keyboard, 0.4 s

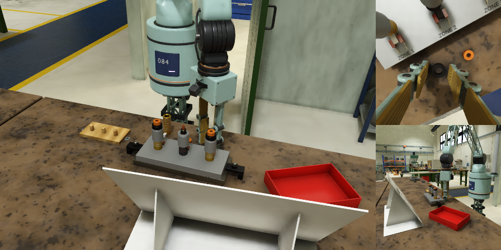R 77 599 842, 0 100 0, -58 0 81, 44. Camera 624, 1 54 84, 100 -1 0

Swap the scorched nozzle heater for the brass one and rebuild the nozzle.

> a1 r21 s1 z5
